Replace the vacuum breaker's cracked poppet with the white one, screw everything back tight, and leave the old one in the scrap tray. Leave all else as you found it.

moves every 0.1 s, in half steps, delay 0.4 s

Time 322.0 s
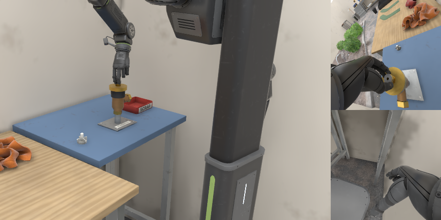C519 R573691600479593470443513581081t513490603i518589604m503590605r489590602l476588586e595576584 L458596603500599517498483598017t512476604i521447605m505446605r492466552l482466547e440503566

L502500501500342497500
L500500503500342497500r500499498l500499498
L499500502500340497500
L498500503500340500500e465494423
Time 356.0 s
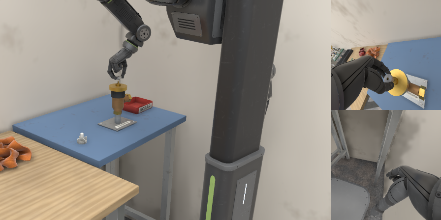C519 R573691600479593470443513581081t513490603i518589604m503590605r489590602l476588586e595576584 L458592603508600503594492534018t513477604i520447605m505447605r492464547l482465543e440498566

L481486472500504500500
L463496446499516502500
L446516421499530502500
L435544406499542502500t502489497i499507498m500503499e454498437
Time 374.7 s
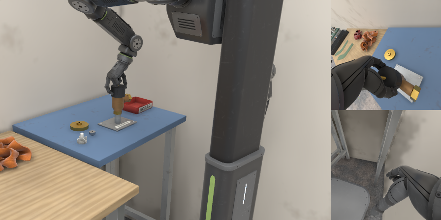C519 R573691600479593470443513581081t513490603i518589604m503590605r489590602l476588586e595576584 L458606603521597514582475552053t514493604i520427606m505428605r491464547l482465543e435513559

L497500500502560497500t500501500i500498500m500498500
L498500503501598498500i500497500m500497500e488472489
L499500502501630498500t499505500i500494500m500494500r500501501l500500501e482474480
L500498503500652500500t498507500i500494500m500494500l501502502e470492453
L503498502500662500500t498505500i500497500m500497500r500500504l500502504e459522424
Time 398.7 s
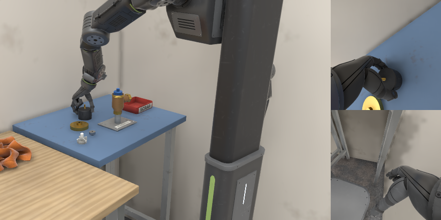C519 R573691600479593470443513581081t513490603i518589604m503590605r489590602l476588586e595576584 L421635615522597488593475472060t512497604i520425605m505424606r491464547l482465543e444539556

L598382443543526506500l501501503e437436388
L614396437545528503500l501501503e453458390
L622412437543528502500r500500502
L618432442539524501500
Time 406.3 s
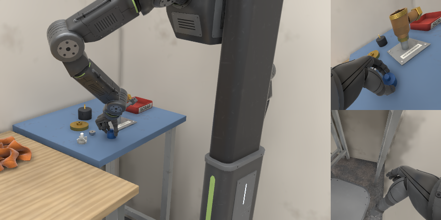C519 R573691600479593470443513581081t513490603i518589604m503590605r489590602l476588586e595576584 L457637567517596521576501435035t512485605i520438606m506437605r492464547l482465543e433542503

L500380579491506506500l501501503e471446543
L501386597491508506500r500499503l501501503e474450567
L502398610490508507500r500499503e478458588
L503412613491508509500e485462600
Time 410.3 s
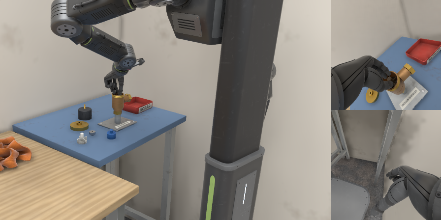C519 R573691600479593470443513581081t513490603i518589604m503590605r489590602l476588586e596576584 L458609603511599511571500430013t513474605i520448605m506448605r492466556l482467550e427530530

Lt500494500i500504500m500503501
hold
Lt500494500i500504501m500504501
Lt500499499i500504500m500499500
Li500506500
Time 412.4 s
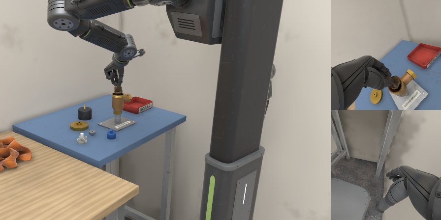C519 R573691600479593470443513581081t513490603i518589604m503590605r489590602l476588586e595576584 L458600603511599511571500430004t513469605i520452605m505452606r492467549l482466545e425525529

L500492500m499508496
L501474506r499499499
L508466523500496500500
L519468548499490502500
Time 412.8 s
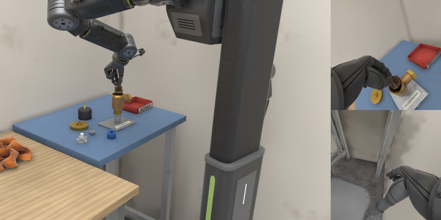C519 R573691600479593470443513581081t513490603i518589604m503590605r489590602l476588586e595576584 L458599603511599511571500430004t513469605i520452605m506452606r492465548l482465543e425524529

L532490579498484503500e533512595
L540520605495478506500e556518634
L548548621496474509500e581526654
L549568627496470509500e603542651
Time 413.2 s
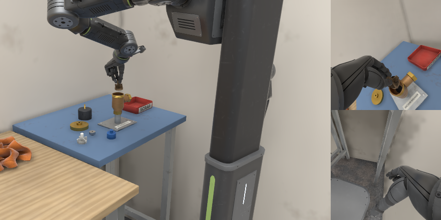C519 R573691600479593470443513581081t513490603i518589604m503590605r489590602l476588586e595576584 L458596605511599511572500431004t512469605i520452606m506452606r491464547l482465543e425523530

L550580622496468509500e622558635
L549588617496468509500
L544588603497472508500e643584586
L537586586497476508500e641588557
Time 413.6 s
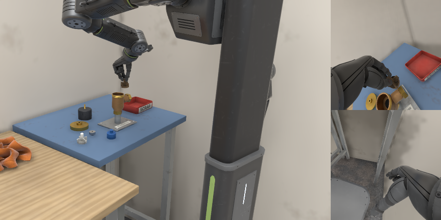C519 R573691600479593470443513581081t513490603i518589604m503590605r489590602l476588586e595576584 L464599621506599509580501439004t512469605i520452606m506452606r491464547l482465543e432526547

L527576561e623578534
L518562537499490504500e594558516
L509542519e561538507
L503526507502498501500
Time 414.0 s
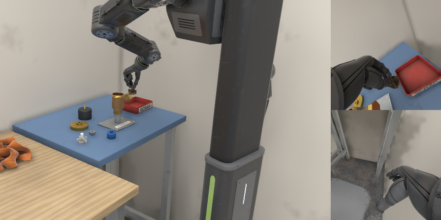C519 R573691600479593470443514581081t513490603i518589604m503590605r489590602l476588586e595576584 L471613639500600507588503453004t512469605i520452606m506452606r491464547l482465543e451535566

hold
L498504499t502487495r500499500
hold
hold
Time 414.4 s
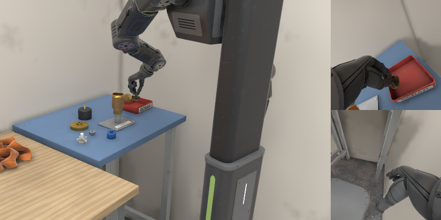C519 R573691600479593470443513581081t513490603i518589604m503590605r489590602l476588586e595576584 L474622646498600506591504458004t512469605i520452606m506452606r491464547l482465543e467545571

L502514501
L503530502e536522499
L505546504e552532496
L503554502e562534496
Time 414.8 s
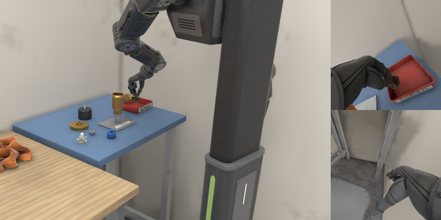C519 R573691600479593470443513581081t513490603i518589604m503590605r489590602l476588586e595576584 L474623646498600506591504458004t513469605i520452606m506452606r491464547l482465543e468547571

L501552498e561528497
L501542498e552520500
L501526496e534512500
L500514497e519506501
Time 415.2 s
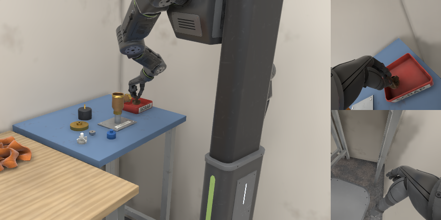C519 R573691600479593470443513581081t513490603i518589604m503590605r489590602l476588586e595576584 L475627647498600506591504458004t513469605i520452606m506452606r491464547l482465543e472549570

hold
hold
hold
hold
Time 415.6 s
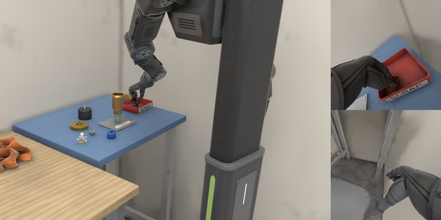C519 R573691600479593470443513581081t513490603i518589604m503590605r489590602l476588586e595576584 L475634647498600506591504458004t513469605i520452606m506452606r491464547l482465543e480553570

Lt501493498i499504499m499504498
L500500497500502500500t500499500i500501500m500501500
L498498496500504500500t500501500i500499500m500499500
L497494498t500502500i500498500m500498500
L498478499t500502500i500498500m500497500
L495456496t500503500i500497500m500497500
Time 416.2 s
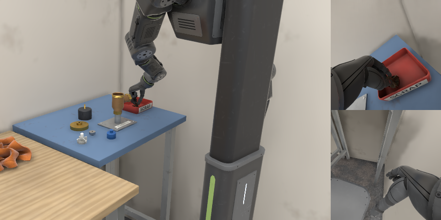C519 R573691600479593470443513581081t513490603i518589604m503590605r489590602l476588586e595576584 L475634647498600506591505458004t513469605i520452606m505452606r491464547l482465543e481553570

L482424487t500507500i500492500m500492500r500502502l500502502
L464400474501502498500i500493499r500501502l500501502
L438392453501504498500r500502505l501502505e366472443
L414398431502506497500r500500504l500500503e357466424
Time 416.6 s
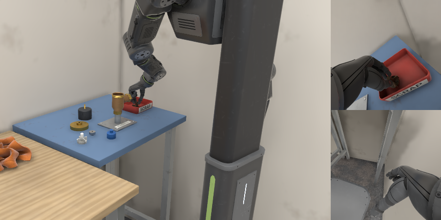C519 R573691600479593470443513581081t513490603i518589604m503590605r489590602l476588586e595576584 L475632647498600506590505457010t513472605i520450606m506450606r491464547l482465543e479553570

L398418409502506497500r500500503l500500502e360464404
L392438393502506497500r500500502l500500501e370466386
L392458380504506495500l500500501e385468373
L396474371504506495500r500500502l500500501e400468361
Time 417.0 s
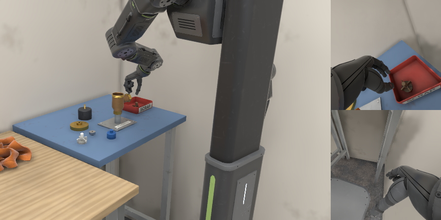C519 R573691600479593470443513581081t513490603i518589604m503590605r489590602l476588586e595576584 L469618643498600507590505456023t513478605i520443605m506443606r491466551l482467546e465551565

L402488363504506495500l501500501e416468353
L409500356502508494500e431466349
L420508351501508496500r500501501e447464348
L429516348501508496500l500500501e461462349
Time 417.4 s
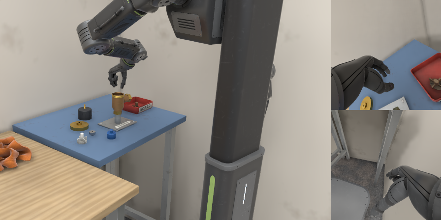C519 R573691600479593470443513581081t513490603i518589604m503590605r489590602l476588586e595576584 L453609627501600509588504453023t513478605i520442605m506442606r491466553l481467548e444546548

L439524345502506497500e476462349
L447530344504506495500e488460353
L457536344504506495500l500501501e500460360
L466540342502508494500e509458368
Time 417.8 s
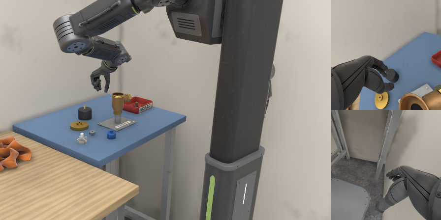C519 R573691600479593470443513581081t513490603i518589604m503590605r489590602l476588586e595576584 L440608605503599511586502449024t513478605i520442605m506442606r492466555l482467549e432541525

L477548343e517462381
L488552349501506496500e520464396
L497554367
L503554389
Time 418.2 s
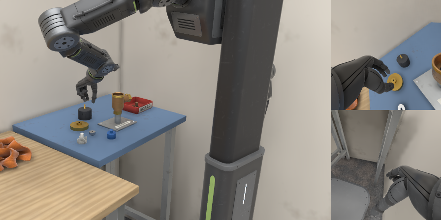C519 R573691600479593470443513581081t513490603i518589604m503590605r489590602l476588586e595576584 L432613582506599512584502446024t513478605i520442605m506442606r492467555l482467550e429535502

L507550421501502498500
L507542449
L504528474
hold
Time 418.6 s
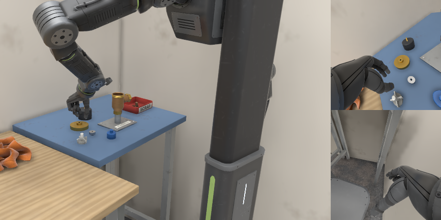C519 R573691600479593470443513581081t513490603i518589604m503590605r489590602l476588586e595576584 L430621559508599513583501444024t513478605i520442605m506442606r492467555l482468551e432530485

hold
hold
hold
hold
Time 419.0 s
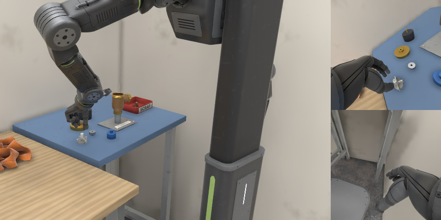C519 R573691600479593470443513581081t513490603i518589604m503590605r489590602l476588586e595576584 L431627551509599513582501443024t513478605i520442605m506442606r492467555l482468551e434530481

hold
L499502502
L499502504
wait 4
L498516506498500499500t500499499i500501500m500501499
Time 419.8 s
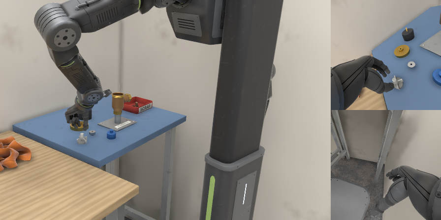C519 R573691600479593470443513581081t513490603i518589604m503590605r489590602l476588586e595576584 L432627551509599513582500443024t513478605i520442605m506442606r492467555l482468551e435530481

L496532512
L498544513t500499500m500501500
L500544510
L501532506
hold
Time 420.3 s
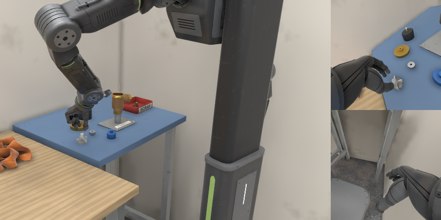C519 R573691600479593470443513581081t513490603i518589604m503590605r489590602l476588586e595576584 L431628551509599513582500443022t513478604i520443605m506443605r492467555l482468551e434531481

hold
hold
hold
Lt500497500i500502501m500503500
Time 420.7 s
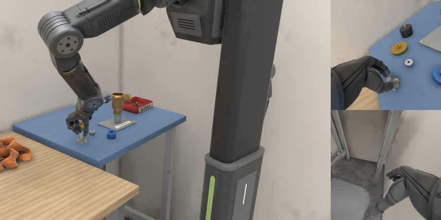C519 R573691600479593470443513581081t513490603i518589604m503590605r489590602l476588586e595576584 L431634553509599513582500443021t513477605i520443605m506444605r492467555l482468551e435535485

Lt500495500i500504501m500505500
Lt500495500i500505500m500506500
Lt500495500i500507500m500506500
Lt500495500i500507500m500506500
Lt500495500i499506500m500506500
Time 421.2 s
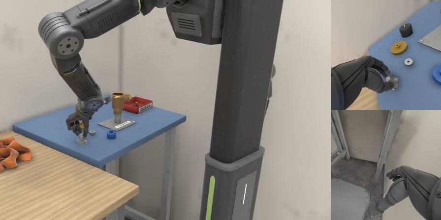C519 R573691600479593470443513581081t513490603i518589604m503590605r489590602l476588586e595576584 L432635553509599513582500443019t513476605i520444606m506445605r492467555l482468551e435536485

Lt500500499i499507499m500501499
Lt500495498i499503499m499503498l501500499
Lt501489496i499504498m499504497r500499498l501499498
Li499502498r500500497l501500498
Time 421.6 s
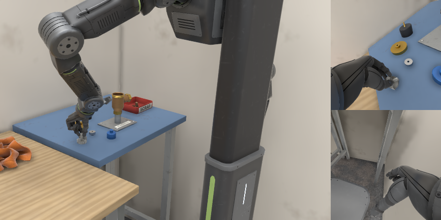C519 R573691600479593470443513581081t513490603i518589604m503590605r489590602l476588586e595576584 L432635553509599513582500443007t513471605i521452606m506451606r492467555l482468551e435536485

Li499503498l501500498
L499486502r500500498l500500498
L499472502i499505499r500500498l500500498
L499464502t500492498r500500498l500500498
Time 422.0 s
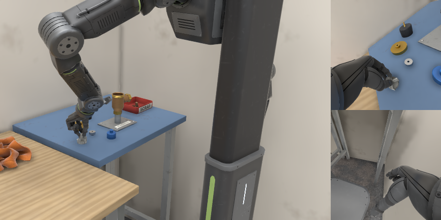C519 R573691600479593470443513581081t513490603i518589604m503590605r489590602l476588586e595576584 L431635553509599513582500443005t513470604i520454606m505452605r492466554l482467549e435536485

L500466500
L500476500m500505498r500500498l500499498
hold
hold
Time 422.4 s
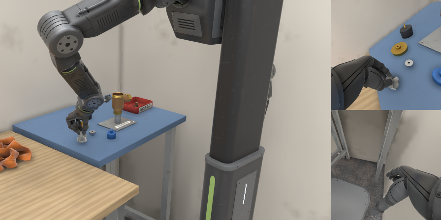C519 R573691600479593470443513581081t513490603i518589604m503590605r489590602l476588586e595576584 L431632553509599513582500443004t513469604i520453606m505452605r492466552l482467547e435535484

Lt500491497i499504498r500499499l500499499
hold
hold
L503482507
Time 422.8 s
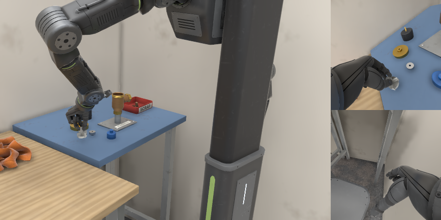C519 R573691600479593470443513581081t513490603i518589604m503590605r489590602l476588586e595576584 L432629553509599513582500443004t513470605i520453606m505452605r492467550l482466545e435532483

L509460519500502500500r500499499l500500499
L523432546500504500500
L537414571499508502500e482482522
L553404597499512502500e477492542
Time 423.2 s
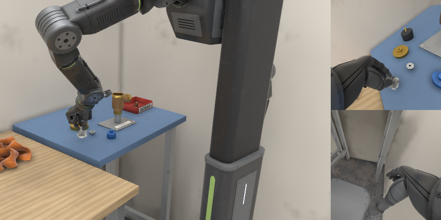C519 R573691600479593470443513581081t513490603i518589604m503590605r489590602l476588586e595576584 L432629553509599513582500443004t513470604i520453605m505452605r492466549l482465544e434532483

L563404614499514502500t500490497r499499499e476504561
L568408625500516503500t500489496i499505498m500506497e477516580
L571416630500516503500t500488496i499506498e479524601
L573424634500516503500e485528617
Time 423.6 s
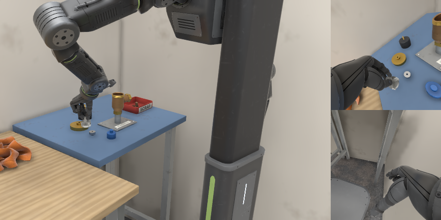C519 R573691600479593470443513581081t513490603i518589604m503590605r489590602l476588586e595576584 L435618560509599512581500442004t513470604i520453605m505452605r492465548l482465543e433530483

L575436635500516503500m500507497e491530629
L569456626500514503500i499505498e501532629
L561478610e509532617
L543502578500506500500t500492497i499503499m499505498
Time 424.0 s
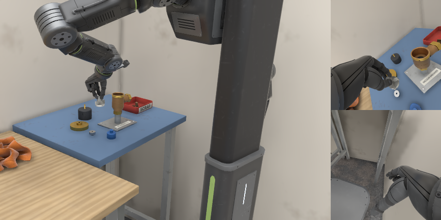C519 R573691600479593470443513581081t513490603i518589604m503590605r489590602l476588586e595576584 L445604580508599512576501435004t512469604i520454605m505452605r491464547l481465543e429531494

L527516549
L512518521
hold
hold
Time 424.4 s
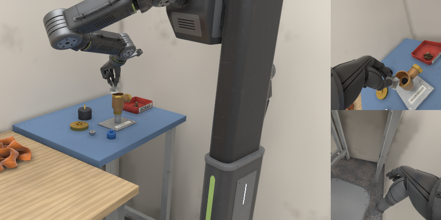C519 R573691600479593470443513581081t513490603i518589604m503590605r489590602l476588586e595576584 L456598599507599511572502430004t512469604i520454605m506452606r491464547l481465543e429536513

L498504499
hold
hold
L498500499501500506500
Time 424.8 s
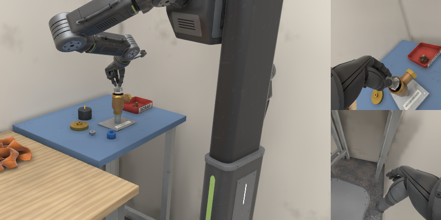C519 R573691600479593470443513581081t513490603i518589604m503590605r489590602l476588586e595576584 L458600603508599511571502430004t512469604i520453605m505452606r491464547l481465543e430539520

L500502497502500511500
L500514497
L500528497
L498538499
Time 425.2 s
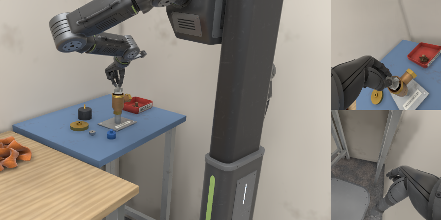C519 R573691600479593470443513581081t513490603i518589604m503590605r489590602l476588586e595576584 L458601603508599511571502430004t512469604i520453605m505452606r491464547l481465543e430539520

L498544499
L498542499
L498538499
L498528499
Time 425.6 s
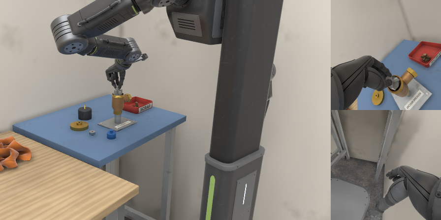C519 R573691600479593470443513581081t513490603i518589604m503590605r489590602l476588586e595576584 L458603603503599511571506430004t512469604i520453605m505452606r491464547l481465543e431541521

L498516499
hold
hold
Lt500493498
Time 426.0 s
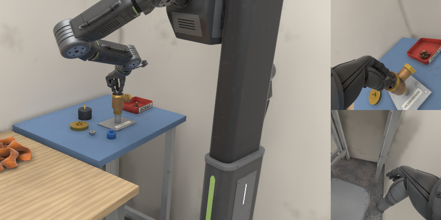C519 R573691600479593470443513581081t513490603i518589604m503590605r489590602l476588586e595576584 L458609603503599511571506430004t512469604i520453605m505452606r491464547l481465543e433544521

L498502499500498500500t500498500i500501500m500502500
L498502499500496500500t500501500i500499500m500499500
L498498499t500501500i500498500m500498500
L498482499t500502500i500498500m500498500e494488505
L498462496t500502500i500497500m500497500
L496448482501498498500t500505500i500493500m500493500r500501501l500500501
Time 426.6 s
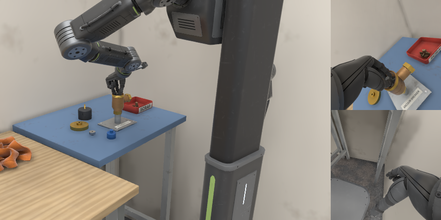C519 R573691600479593470443513581081t513490603i518589604m503590605r489590602l476588586e595576584 L458610603503599512571506430005t512470604i520453605m505452606r491464547l481465543e434545521

L492448460501498496500t500511500i500488500m500489500r500501504l500501503
L488474427504496491500t500515500i500484500m500485500r500501503
L484508399507496487500t500515500i500485500m500486500r500501505l501501504
L483548379509494484500l501501503
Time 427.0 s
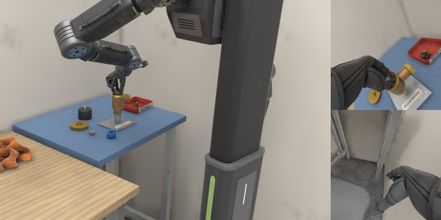C519 R573691600479593470443513581081t513490603i518589604m503590605r489590602l476588586e595576584 L458608603503599512572506431009t512472604i520451606m505450606r491464547l481465543e433544521

L482576371510494483500r500501504l501501503e509484378
L484594375511494481500r500500502e518488390
L485602383511494481500r500500502e522492408
L488600400510496483500l500500501e526502430
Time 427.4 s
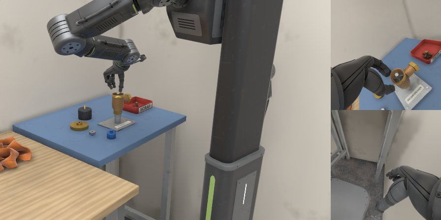C519 R573691600479593470443513581081t513490603i518589604m503590605r489590602l476588586e595576584 L457603595506599514573505432039t512486605i520435606m505435606r491466551l481467546e431540512

L492592418507496487500e524510453
L497576443e519516474
L500558466502498497500
L502536484
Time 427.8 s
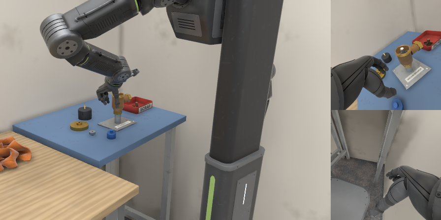C519 R573691600479593470443513581081t513490603i518589604m503590605r489590602l476588586e595576584 L455615576514597520576502435049t512491605i520430605m505430606r491466555l482468549e433538494

hold
hold
hold
hold
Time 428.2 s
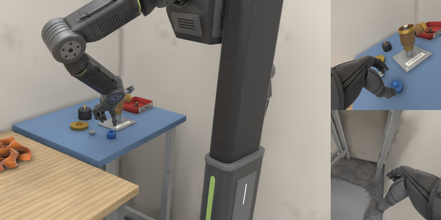C519 R573691600479593470443513581081t513490603i518589604m503590605r489590602l476588586e595576584 L454628566519595523577500436049t512492605i520430605m505430605r491466556l482468550e436540488

L503520507
L505538514500500497500
L507548515
L507546515
